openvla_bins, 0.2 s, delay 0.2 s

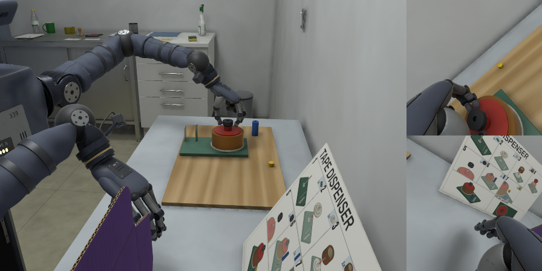R -135 168 716, 1 92 40, 90 17 -40, 96, tips 15 -12 123, 21 106 124, 4 106 125, -13 107 122, -28 104 102. L 85 -47 1214, 1 92 40, -98 -6 17, 40, tips 15 -19 124, 24 -74 125, 6 -74 125, -10 -41 61, -22 -40 56. Base. Camera 556, -1 -92 -40

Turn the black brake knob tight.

128 128 128 128 128 128 255 128 128 128 128 128 128 128 128 128 128 128 128 128 128 128 129 127 128 128 52 96 106 128 128 128 128 128 128 128 128 128 128 128 129 128 128 128 128 128 128
